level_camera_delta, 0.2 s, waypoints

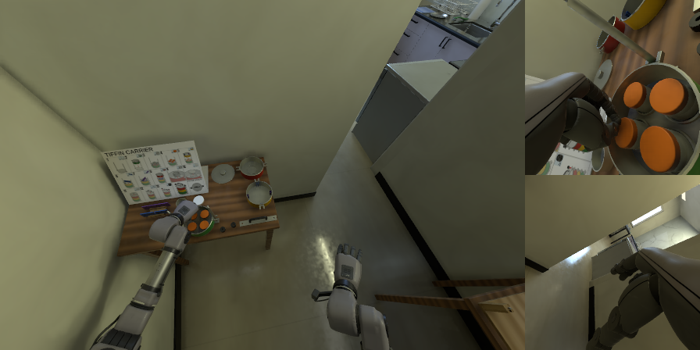R 303 731 75, 45 88 17, 18 -27 94, 96, tips 15 -12 123, 26 105 124, 5 106 125, -16 106 122, -40 102 103. L -341 822 306, -25 93 27, -54 10 -84, 0, tips 14 -45 120, 21 -52 121, 5 -44 69, -11 -40 61, -27 -37 55. Base. Head 12 58. Camera 887, 0 84 54, 100 0 0

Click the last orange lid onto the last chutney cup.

R500500496500500500500t500500500 L500501499498500501500t502506502i500498502m500500503r500500503l500500503 B500500500
